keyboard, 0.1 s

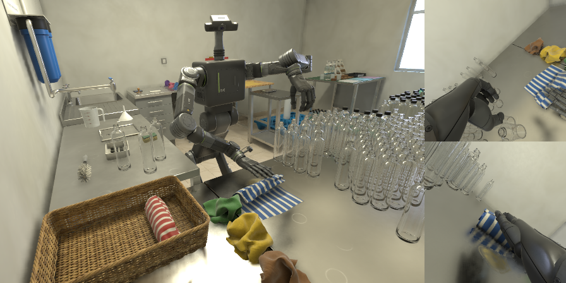R 197 596 924, 28 83 -48, 47 -56 -69, 30, tips 56 104 74, 27 143 97, 4 153 102, -18 145 98, -40 123 85. L 363 251 965, 0 100 0, -38 0 93, 31, tips 15 -24 124, 21 -70 125, 4 -70 125, -13 -70 122, -28 -72 110. Base. Camera 604, -2 38 93, 100 4 0

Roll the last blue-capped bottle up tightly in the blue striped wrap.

R> d2 f1 s2
